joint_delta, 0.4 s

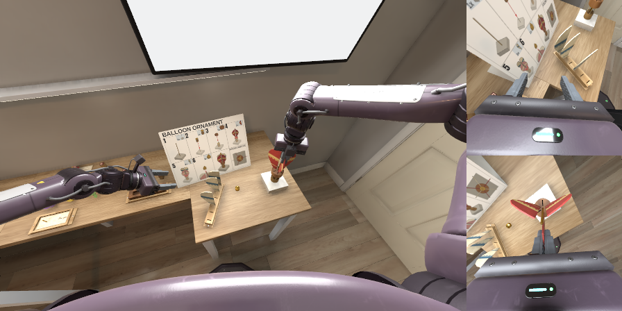R joints 113 39 -127 94 -67 16 -21, 523 -235 235, 1 0 -100, -28 -96 0, 2. L joints 92 79 -124 109 -19 13 -117, 490 247 177, 41 -59 -69, -82 -57 0, 68. Torso joints 792. Base. Camera 133 -3 739, 65 -3 -76, -5 -100 0

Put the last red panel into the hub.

R489499499499509492502498 B500500500
